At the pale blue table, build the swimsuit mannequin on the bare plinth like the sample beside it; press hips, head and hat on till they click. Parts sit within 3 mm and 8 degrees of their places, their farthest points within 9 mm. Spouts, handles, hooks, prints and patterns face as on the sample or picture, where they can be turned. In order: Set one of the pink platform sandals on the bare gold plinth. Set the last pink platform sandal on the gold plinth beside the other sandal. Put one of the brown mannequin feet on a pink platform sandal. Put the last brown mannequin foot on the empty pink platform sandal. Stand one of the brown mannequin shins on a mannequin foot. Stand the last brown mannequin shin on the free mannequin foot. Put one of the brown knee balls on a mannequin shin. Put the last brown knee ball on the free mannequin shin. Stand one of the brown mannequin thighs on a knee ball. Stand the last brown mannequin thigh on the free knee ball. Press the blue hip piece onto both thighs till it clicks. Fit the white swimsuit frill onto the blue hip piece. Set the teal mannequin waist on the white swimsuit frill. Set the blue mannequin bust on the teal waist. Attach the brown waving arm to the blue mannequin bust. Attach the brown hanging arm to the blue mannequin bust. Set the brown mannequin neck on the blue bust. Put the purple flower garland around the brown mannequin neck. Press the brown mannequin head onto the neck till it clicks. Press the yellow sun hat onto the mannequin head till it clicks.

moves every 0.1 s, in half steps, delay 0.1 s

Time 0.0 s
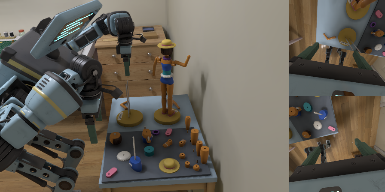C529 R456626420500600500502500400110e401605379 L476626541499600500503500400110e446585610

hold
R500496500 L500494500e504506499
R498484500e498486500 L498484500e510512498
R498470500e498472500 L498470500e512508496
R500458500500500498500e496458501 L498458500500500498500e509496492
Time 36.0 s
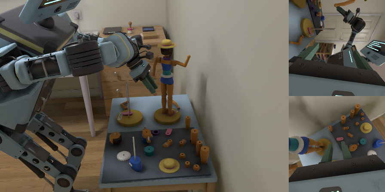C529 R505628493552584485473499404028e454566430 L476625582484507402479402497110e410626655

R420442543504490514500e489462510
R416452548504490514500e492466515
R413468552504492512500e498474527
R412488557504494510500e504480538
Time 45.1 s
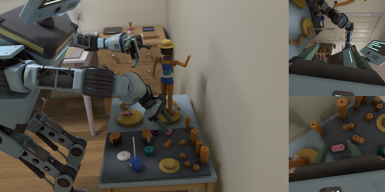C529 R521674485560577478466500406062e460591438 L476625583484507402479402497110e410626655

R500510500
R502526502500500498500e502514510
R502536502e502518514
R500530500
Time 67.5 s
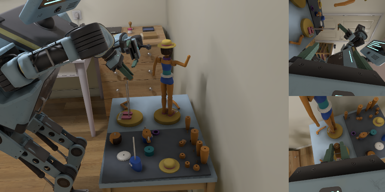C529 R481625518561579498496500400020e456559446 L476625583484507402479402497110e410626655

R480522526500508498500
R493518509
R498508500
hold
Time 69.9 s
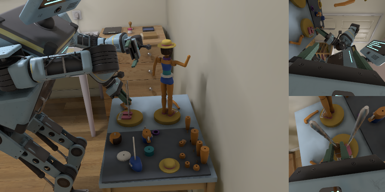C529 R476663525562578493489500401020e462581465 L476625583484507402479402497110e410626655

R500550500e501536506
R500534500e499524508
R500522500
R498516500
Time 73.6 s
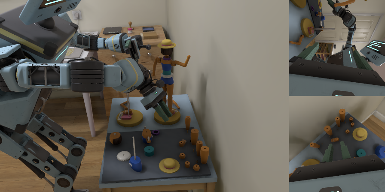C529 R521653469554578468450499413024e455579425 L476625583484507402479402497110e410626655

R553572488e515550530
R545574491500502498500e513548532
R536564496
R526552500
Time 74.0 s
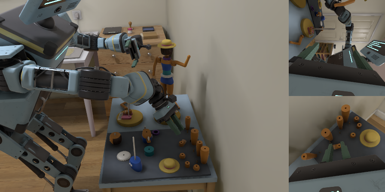C529 R532668466554577466447499415024e458589431 L476625583484507402479402497110e410626655

R516532501502500500500
R507514503
hold
hold
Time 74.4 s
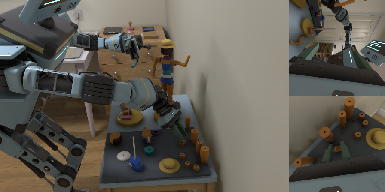C529 R535674466554577466447500415024e459595435 L476625583484507402479402497110e410626655

hold
hold
R500500500500500500534
hold
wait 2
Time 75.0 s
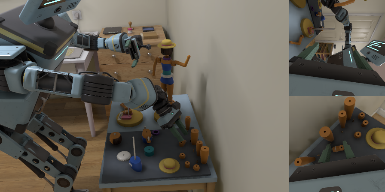C529 R535674466554577467447500415045e459595435 L476625583484507402479402497110e410626655

hold
hold
R498510500
R498526500500498500500
R500534502
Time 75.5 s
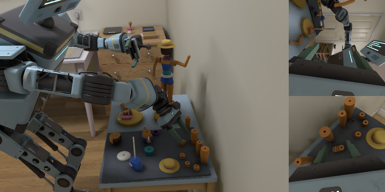C529 R535675466554577467447500415058e459595435 L476625583484507402479402497110e410626655

R500530502
R498520500
hold
hold
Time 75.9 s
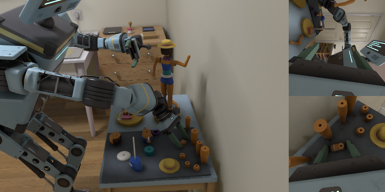C529 R535681466554577467448500415058e459600436 L476625583484507402479402497110e410626655

hold
R500500502500500500485
hold
R500500500
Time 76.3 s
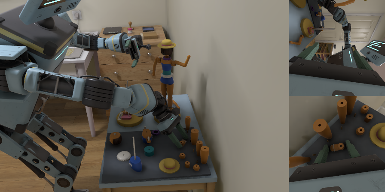C529 R535681466554577467448500415048e459600436 L476625583484507402479402497110e410626655

hold
R500496500
R500480500e502482498
R500458500e501468492
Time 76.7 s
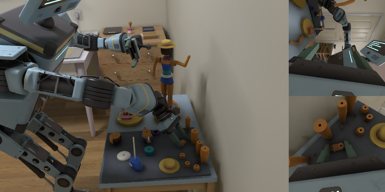C529 R534680466554577467448500415045e459600436 L476625583484507402479402497110e410626655

R500432500498498500500e497454482
R496416503498496502500e497446480
R486406512499488508500e492438473
R473404523500478512500e487434470
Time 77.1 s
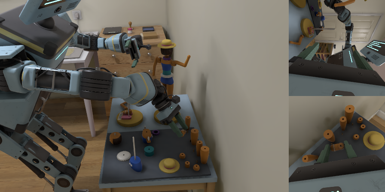C529 R534665467554577468450499413045e458590433 L476625583484507402479402497110e410626655

R459412535501464518500e482436466
R446426545501452522500
R439440552501444522500
R436452555501440522500
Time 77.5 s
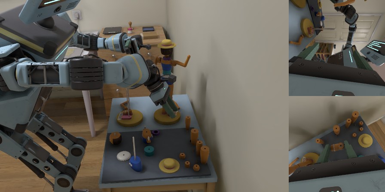C529 R524647475551585484478494403045e455577425 L476625583484507402479402497110e410625655

R432462557503438520500e479470473
R432470557505436515500
R432474557506436511500
R432476557508436509500
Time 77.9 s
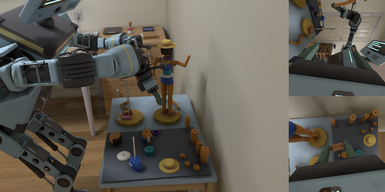C529 R510639487542591508525496403045e450571419 L476625583484507402479402497110e410626655

R432476555509436507500
R430476558511436502500e486502478
R430474558514436498500e489504483
R432474555515436495500e492510485
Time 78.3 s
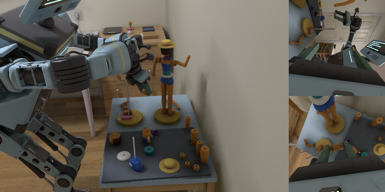C529 R495633499529590531567504426045e447571414 L476625583484507402479402497110e410626655

R432474555517436493500
R432478555517438491500
R436482553518442487500
R441488548520448487500
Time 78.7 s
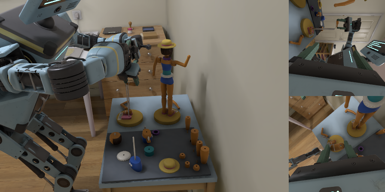C529 R480628511515584553594505465045e446574410 L476625583484507402479402497110e410626655

R455500534515462490500e501524496
R471512521509476492500e502516500
R485510510506488497500
hold
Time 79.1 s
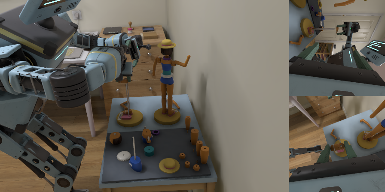C529 R471628518506577563600500490045e446579410 L476625583484507402479402497110e410626655

R500500500
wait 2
R502506498
R502510498
R500512498
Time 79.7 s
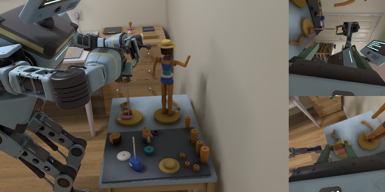C529 R471629518506577564600501491045e446580409 L476625583484507402479402497110e410626655

R500514500
R500520500
R500528500
R500544500
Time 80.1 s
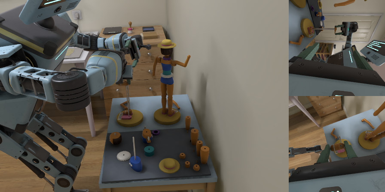C529 R471632518505577564600501491045e446582409 L476625583484507402479402497110e410626655

R500560500e505524505
R500568500
R500570498
R500570498
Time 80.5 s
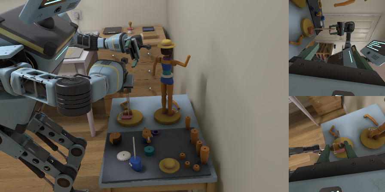C529 R471644518505577564600501491045e447588410 L476625583484507402479402497110e410626655

R500568500
R498570500e503532508
R500570500
R500568500
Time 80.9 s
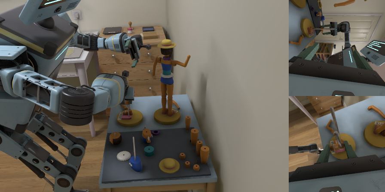C529 R471659518505577564600501491045e447596411 L476625582484507402479402497110e410626655

R500564500
R500548500
R500534498
R500522500
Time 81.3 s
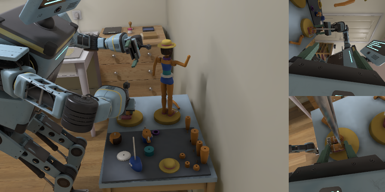C529 R471672518505577564600501491045e447604413 L476625583484507402479402497110e410626655

R500516500
R500508500498500500500
hold
hold
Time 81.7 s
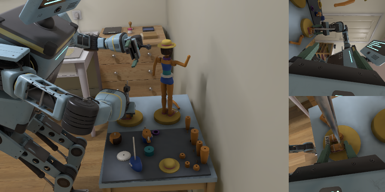C529 R471676518505577563600501491045e447606414 L476625583484507402479402497110e410626655

R500502498500500500504
hold
R499494494e499490494
R499480482e493480483
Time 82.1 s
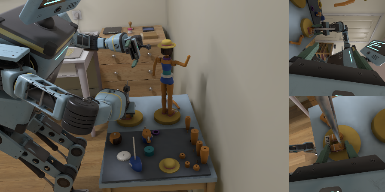C529 R471676518505577563600501491049e447606414 L476625583484507402479402497110e410626655

R502464471500502500500e488472474
R505456467500504500500
R525460464496512503500
R561468462492526503500
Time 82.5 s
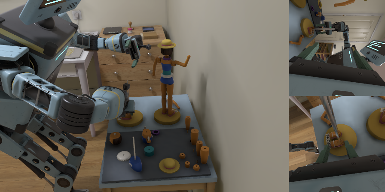C529 R471670512506577563599501489049e445601409 L476625582484507402479402497110e410626655

R589478463490536504500
R604482467493542505500e512478512
R611484470494544503500e518478521
R611484470494544501500e521484527
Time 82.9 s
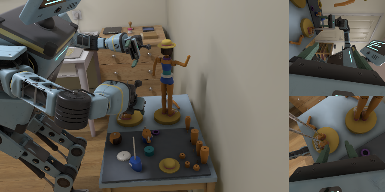C529 R488664504518581556594502465049e445596408 L476625583484507402479402497110e410626655

R611484472494542501500e521490529
R611486474496540501500e526492538
R612484476498540498500
R610486478498538498500
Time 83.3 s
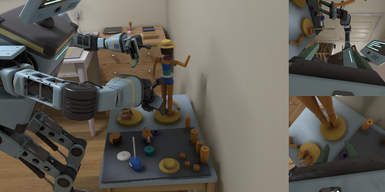C529 R512661498533583544578502438049e450593415 L476625582484507402479402497110e410626655

R608488481499536496500
R602496482499534496500e525504555
R583506485499526496500e523506553
R555520491500516498500
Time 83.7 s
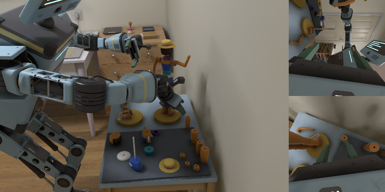C529 R536658494545583533558500419049e456594426 L476625582484507402479402497110e410626655

R528522496500508498500
R510512498500504498500
hold
hold
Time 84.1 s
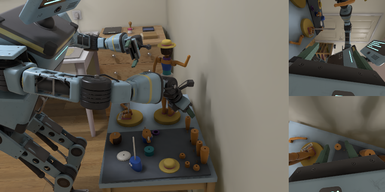C529 R543662493548583529551500414049e458596432 L476625583484507402479402497110e410626655

hold
hold
R498516500502500500488
R498534500
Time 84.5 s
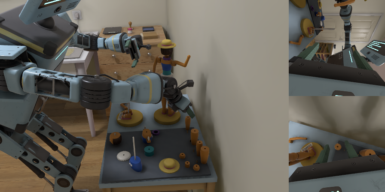C529 R543662493549582529551499414049e458596432 L476625583484507402479402497110e410626655

R498546500
R500546502
R500536500
R500524498
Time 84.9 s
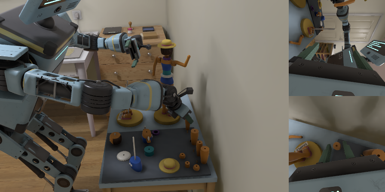C529 R543671493549582529552500414037e457601433 L476625583484507402479402497110e410626655

hold
hold
R500500502
hold
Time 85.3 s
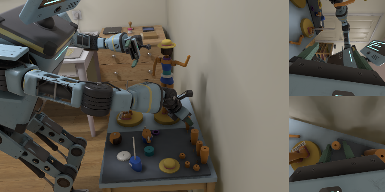C529 R543673493549582529551500414037e457603434 L476625583484507402479402497110e410626655

R500500500500500500485
hold
R500500500
hold
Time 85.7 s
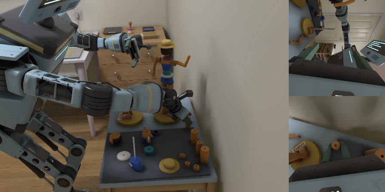C529 R543673493549582529551500414024e457603434 L476625583484507402479402497110e410626655

R500496500
R500478500
R498454500e502466489
R490428500500504500500
R476414500498510502500
